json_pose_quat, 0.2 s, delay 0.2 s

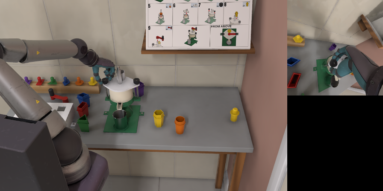R 526 67 199, -2 -2 -100, 91 -42 -1, 30, tips 15 24 124, 24 70 125, 6 69 125, -10 40 66, -21 39 60. Base. Camera -479 -457 952, 75 26 -61, 29 -96 -5
{"arm": {"position": [0.526, 0.067, 0.199], "rotation": [0.003, 0.843, 0.538, -0.012], "gripper": 0.030, "thumb": [0.015, 0.024, 0.124], "index": [0.024, 0.070, 0.125], "middle": [0.006, 0.069, 0.125], "ring": [-0.010, 0.040, 0.066], "little": [-0.021, 0.039, 0.060]}, "base": [0.000, 0.000, 0.000]}

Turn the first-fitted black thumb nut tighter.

{"arm": {"position": [0.526, 0.065, 0.199], "rotation": [0.002, 0.845, 0.535, -0.009], "gripper": 0.021, "thumb": [0.015, 0.028, 0.124], "index": [0.024, 0.066, 0.125], "middle": [0.006, 0.064, 0.125]}}
